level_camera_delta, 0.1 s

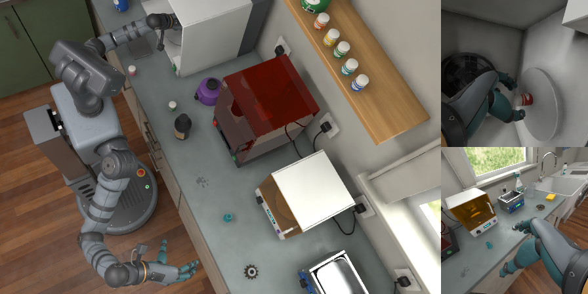R 34 1221 86, 39 71 59, 84 -1 -54, 96, tips 15 -12 123, 21 106 124, 4 106 125, -13 107 122, -28 104 102. L 24 1418 1089, 8 77 63, -99 11 0, 56, tips 15 -11 125, 24 -82 125, 6 -83 125, -10 -41 66, -21 -40 59. Camera 2347, 12 93 34, 99 -13 0

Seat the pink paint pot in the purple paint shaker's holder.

R500500500t500500500 L497467490498500499501t500500500i500500500m500500500r500500500l500500500
